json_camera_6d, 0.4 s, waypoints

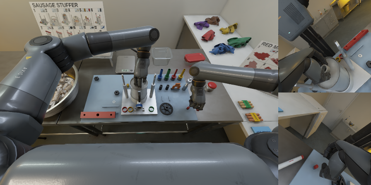R 332 70 612, 0 52 86, 2 86 -52, 9, tips 17 29 108, 25 64 109, 6 44 75, -13 40 66. L -3 -61 563, 0 52 85, 11 -85 52, 23, tips 17 -26 123, 25 -65 124, 6 -66 124, -14 -43 56. Base. Head 0 58. Camera 654, 0 -52 -85
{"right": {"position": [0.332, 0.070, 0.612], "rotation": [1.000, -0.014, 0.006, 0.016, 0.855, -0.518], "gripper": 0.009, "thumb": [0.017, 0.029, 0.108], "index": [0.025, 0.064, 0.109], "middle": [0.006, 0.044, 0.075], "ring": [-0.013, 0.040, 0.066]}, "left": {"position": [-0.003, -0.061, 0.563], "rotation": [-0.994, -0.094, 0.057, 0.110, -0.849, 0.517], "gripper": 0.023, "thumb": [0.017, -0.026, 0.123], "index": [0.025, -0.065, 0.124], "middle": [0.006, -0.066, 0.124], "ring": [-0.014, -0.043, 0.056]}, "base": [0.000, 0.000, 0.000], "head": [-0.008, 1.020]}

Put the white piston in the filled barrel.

{"right": {"position": [0.332, 0.071, 0.612], "rotation": [1.000, -0.009, 0.000, 0.008, 0.854, -0.520], "gripper": 0.009, "thumb": [0.017, 0.029, 0.108], "index": [0.025, 0.063, 0.109], "middle": [0.006, 0.044, 0.074], "ring": [-0.013, 0.040, 0.067]}, "left": {"position": [-0.008, -0.078, 0.544], "rotation": [-0.994, -0.090, 0.056, 0.106, -0.845, 0.524], "gripper": 0.026, "thumb": [0.017, -0.024, 0.123], "index": [0.025, -0.068, 0.124], "middle": [0.006, -0.069, 0.124], "ring": [-0.013, -0.043, 0.056]}, "base": [0.000, 0.000, 0.001], "head": [-0.008, 1.020]}
